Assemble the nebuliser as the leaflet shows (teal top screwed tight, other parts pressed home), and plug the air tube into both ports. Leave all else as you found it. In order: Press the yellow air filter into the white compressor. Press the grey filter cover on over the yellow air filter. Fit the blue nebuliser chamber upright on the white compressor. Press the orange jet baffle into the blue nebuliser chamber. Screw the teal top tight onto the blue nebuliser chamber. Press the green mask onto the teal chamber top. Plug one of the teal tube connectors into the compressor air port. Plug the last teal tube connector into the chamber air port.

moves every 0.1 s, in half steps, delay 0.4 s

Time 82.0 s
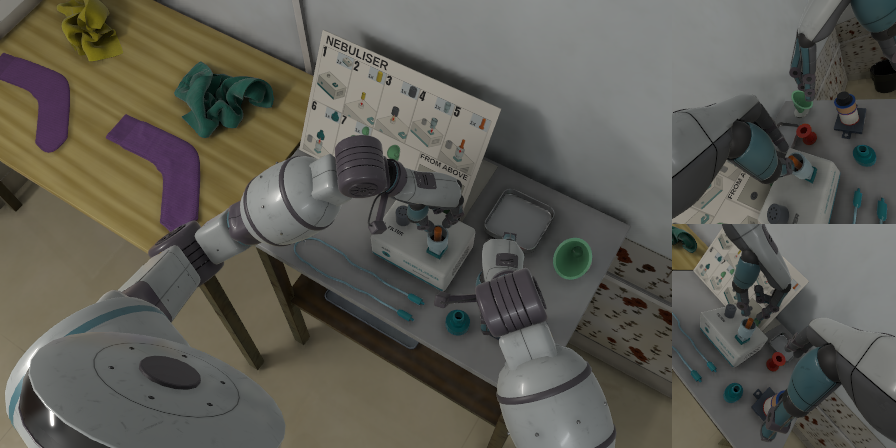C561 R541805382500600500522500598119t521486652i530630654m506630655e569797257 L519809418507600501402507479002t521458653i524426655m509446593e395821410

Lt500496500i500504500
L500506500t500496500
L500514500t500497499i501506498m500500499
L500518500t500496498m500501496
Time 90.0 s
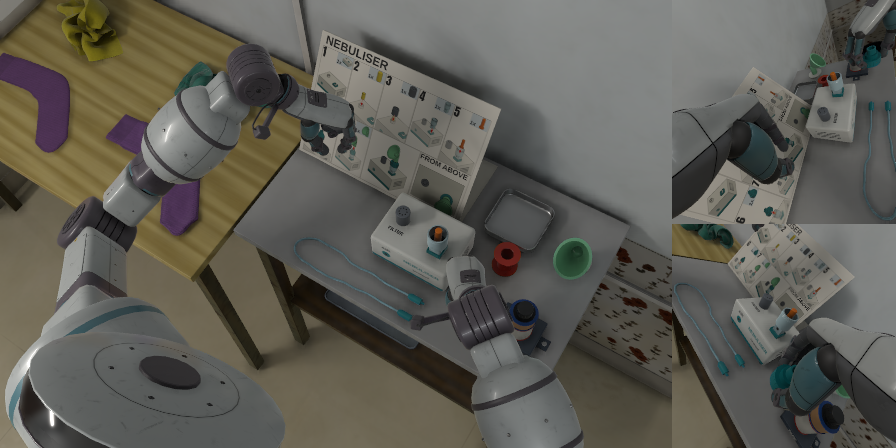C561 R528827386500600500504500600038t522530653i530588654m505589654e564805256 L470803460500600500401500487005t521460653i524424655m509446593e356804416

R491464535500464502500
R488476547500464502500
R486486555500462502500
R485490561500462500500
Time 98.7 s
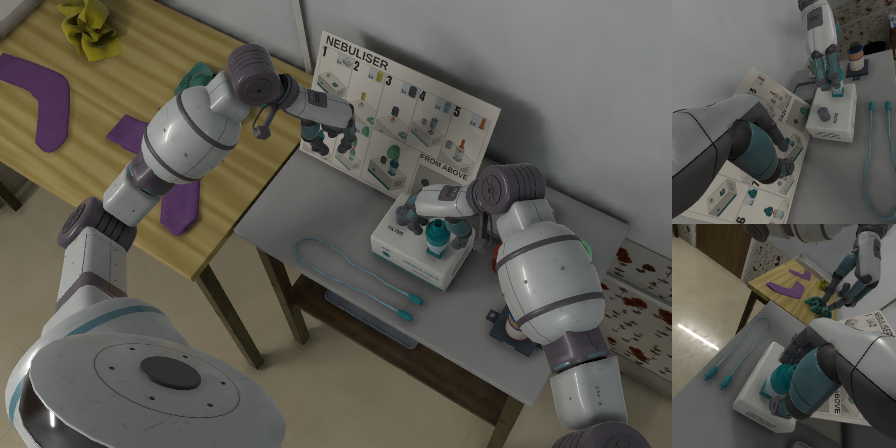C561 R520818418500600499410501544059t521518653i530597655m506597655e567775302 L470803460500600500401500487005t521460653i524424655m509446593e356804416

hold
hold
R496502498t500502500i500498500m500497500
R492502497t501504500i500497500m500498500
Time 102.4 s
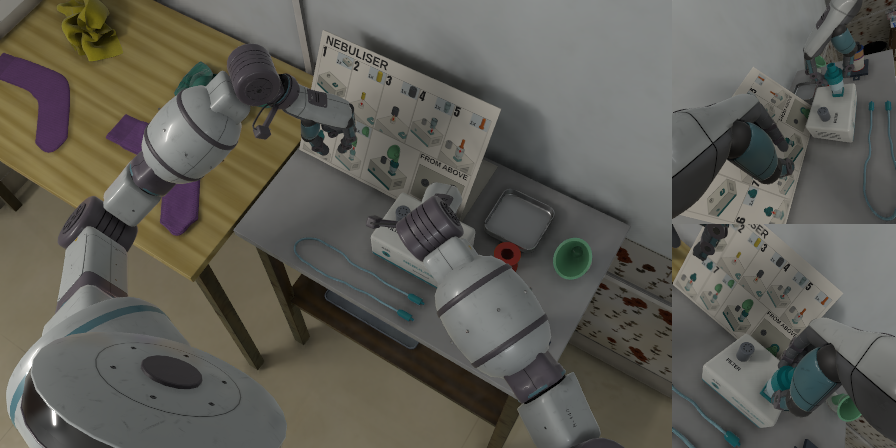C561 R519819419499600499546501589038t520527653i530583655m506586655e564786297 L470803460500600500401500487005t521460653i524424655m509446593e356804416

R494504496496512498500
hold
hold
R496502498500500500500t503523494i499484495m500490496e504488500
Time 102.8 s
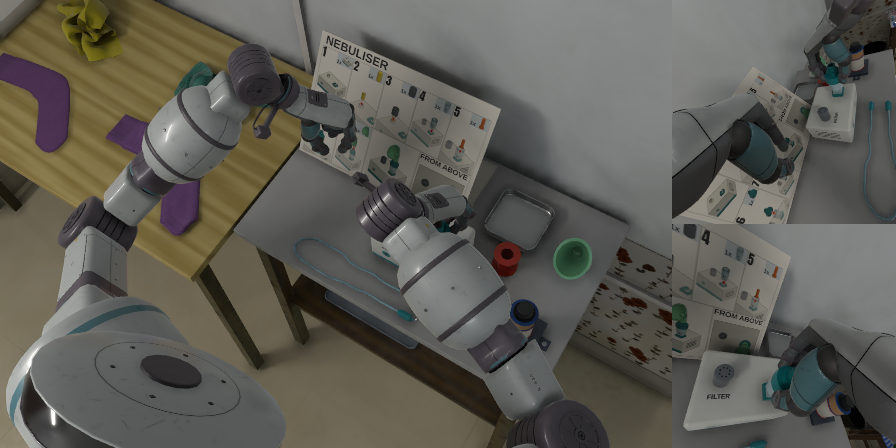C561 R519819420500600500589500546038t520527653i530584655m506586655e556786311 L470803460500600500401500488005t521460653i524424655m509446593e356804416

R500500500t501505499i500496499m500497499e510480501
Rt500499500i500501500m500501500e508484501
hold
Rm500501500
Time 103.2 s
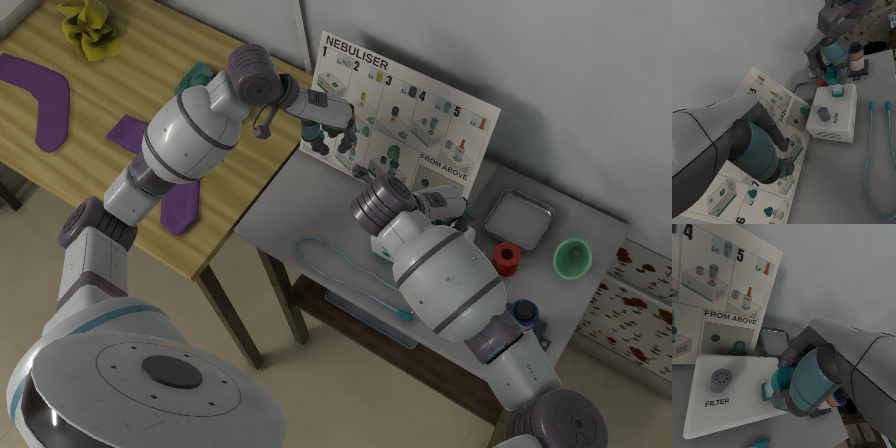C561 R519819420501600499591499541038t521527653i530584655m506587655e555784313 L470803460500600500401500487005t521460653i524424655m509446593e356804416

R500502502t500499500i500500499
Rt500497500i500503500m500503500
Rt501494500i500509500m501507500
Rt501492500i500512500m501509499
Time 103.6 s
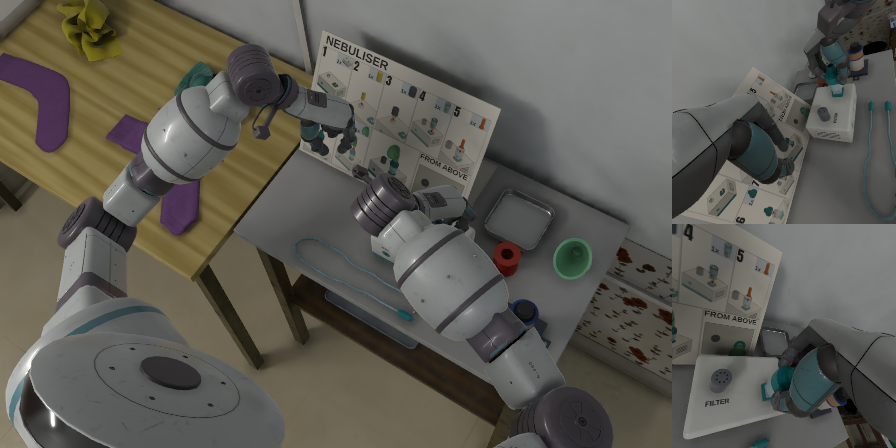C561 R519819420501600500591499541042t521525653i530586655m505588655e556781313 L470803460500600500401500487005t521460653i524424655m509446593e356804416

Rt501496500i500508500
Rt500499500m500503500
R500500500502496500500
R498500498500478500500
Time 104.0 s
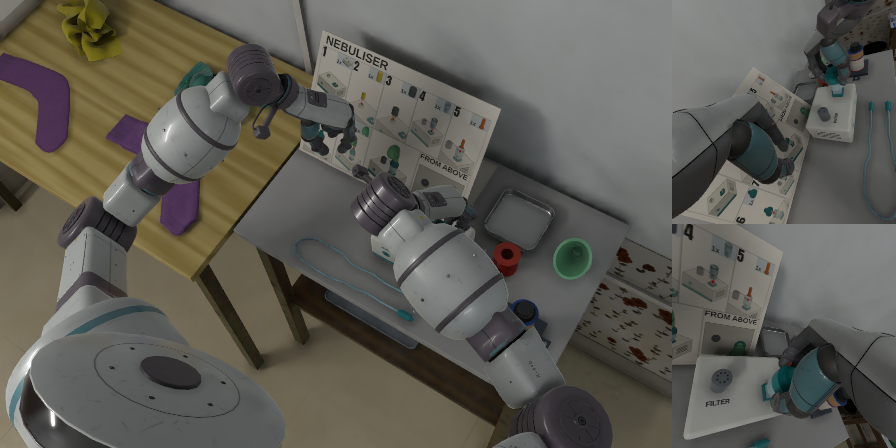C561 R519819420501600499591499541049t521522653i530590655m506592655e556782313 L470803460500600500401500487005t521460653i524424655m509446593e356804416

R498500498500454500500m500499500
R500500498500426502500e551474438
R500500496500404502500
R500500494500396502500
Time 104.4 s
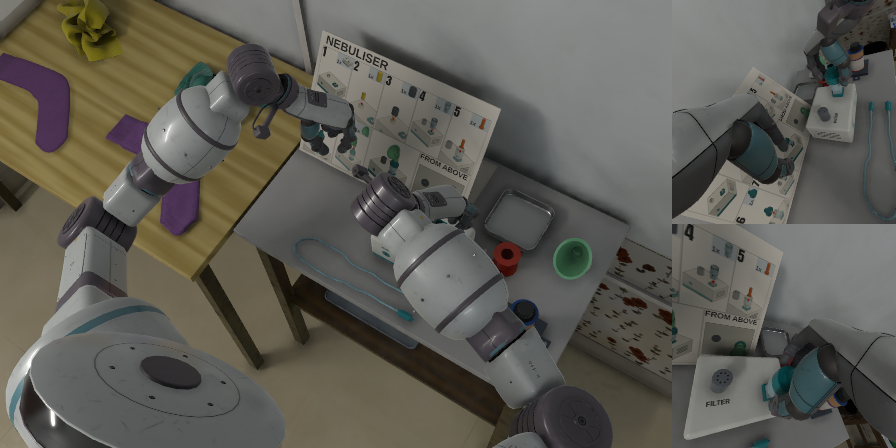C561 R519819420501600500591499542060t521518653i530598655m506598655e557782313 L470803460500600500401500487005t521460653i524424655m509446593e356804416

R498500494500396504500e548468427
R500498496500404504500
R502498498502412504500e531456462
R502502498502418504500
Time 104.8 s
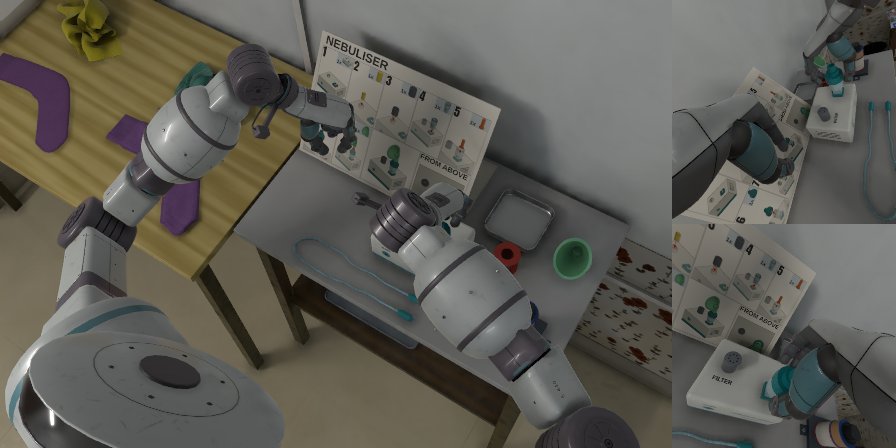C561 R519819420502600499561500579059t521518653i530598655m506598655e565777302 L470803460500600500401500487005t521460653i524424655m509446593e356804416

R504500498500424504500e513468493
R502500498500426504500
R502500500500426504500
R502500500500426502500
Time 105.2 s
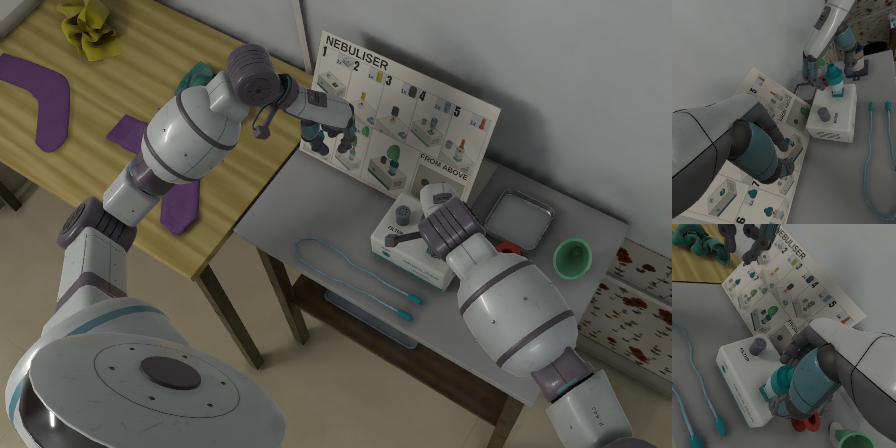C561 R519819419502600499496501600059t521518653i530598655m506597655e573769292 L470803460500600500401500487005t521460653i524424655m509446593e356804416

R502500500498424502500
R502498500498418502500e463532557
R502500500498408502500
R500504500498410502500
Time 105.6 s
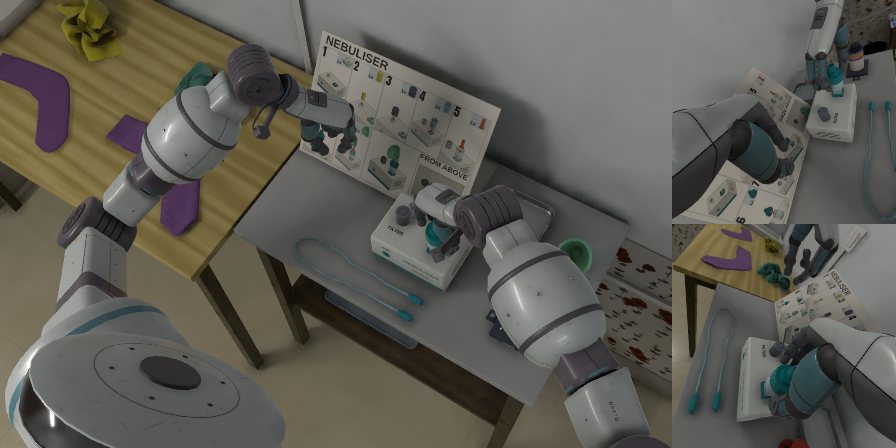C561 R519819418501600500445501583059t521518653i530598655m506597655e574765292 L470803460500600500401500487005t521460653i524424655m509446593e356804416

R502498502498422500500
R500498502496446500500
R500498500
R498500500498494500500
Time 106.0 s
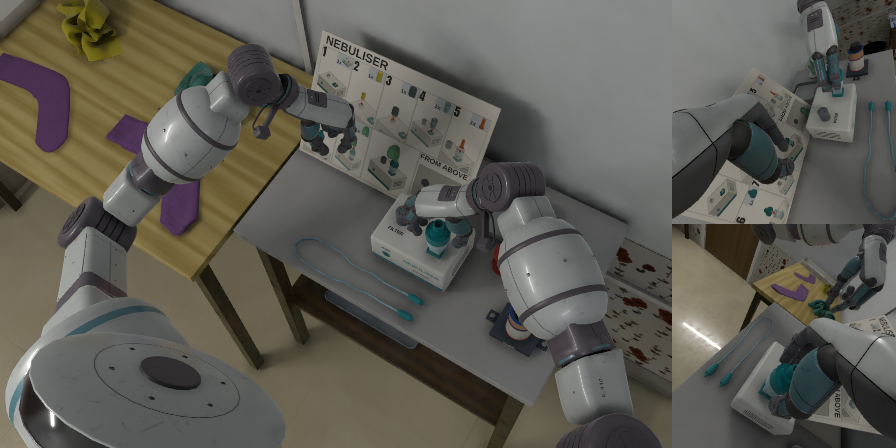C561 R520819418501600500408501539059t521518653i530598655m506597655e568770303 L470803460500600500401500487005t521460653i524424655m509446593e356804416

hold
R500500500i500499500
R498500498t500503500i500496500m500497500
R496500496t500507500i499495500
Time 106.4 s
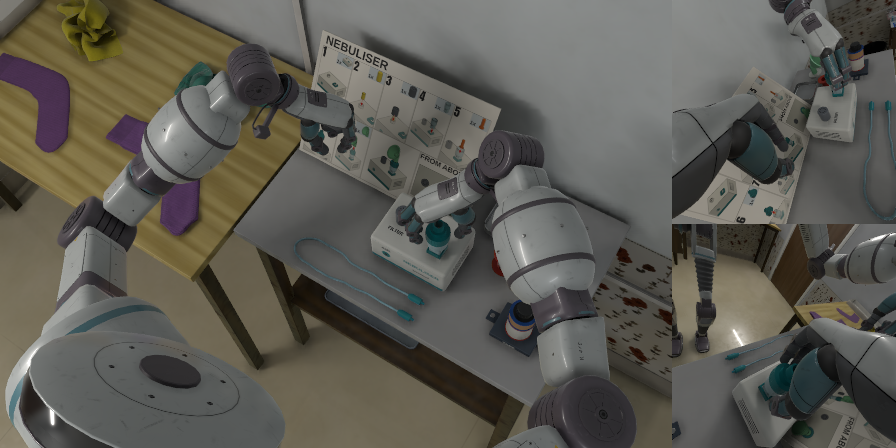C561 R520819418500600500400500500059t521518653i530598655m506597655e561769314 L469803460500600500401500487005t521460653i524424655m509446593e356804416

R496498496t500501500i500499500m500498500
R498498496t500503500i500497500m500497500
Rt500504500i500494500m500495500
Rt500504500m500495500
